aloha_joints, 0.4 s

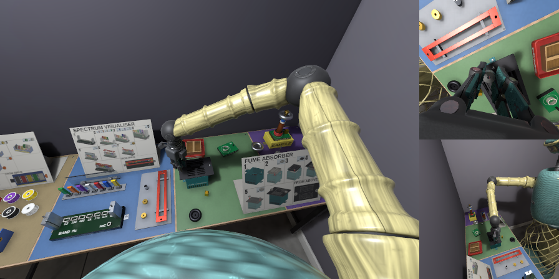R joints 100 4 63 101 -84 -63 -151, 590 207 168, -1 0 -100, 90 -43 -1, 22. Torso joints 826. Base. Head 6 46. Camera 131 8 844, 69 7 -72, 10 -99 0
[1.745, 0.065, 1.106, 1.769, -1.463, -1.096, -2.633, 0.20, 0.826, 0.000, 0.000, 0.000, 0.101, 0.800]

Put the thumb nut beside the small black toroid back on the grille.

[1.720, 0.057, 1.096, 1.736, -1.484, -1.089, -2.690, 0.00, 0.826, 0.000, 0.000, 0.000, 0.103, 0.801]
